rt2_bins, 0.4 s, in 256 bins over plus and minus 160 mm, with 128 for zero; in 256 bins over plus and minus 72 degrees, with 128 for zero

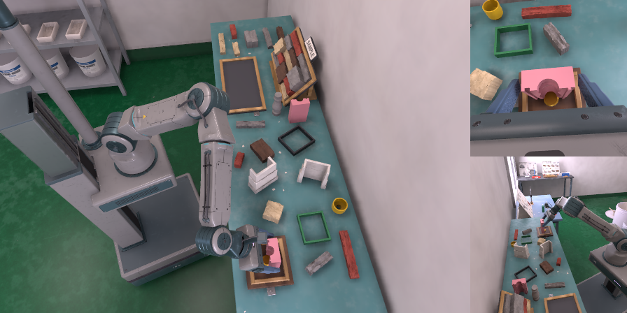R 355 -542 106, 64 -21 -74, -30 -95 0, 88. Base. Camera 192 -749 1019, 18 51 -84, 92 -39 -4

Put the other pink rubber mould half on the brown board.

0 128 129 146 128 128 128 50 128 128 128
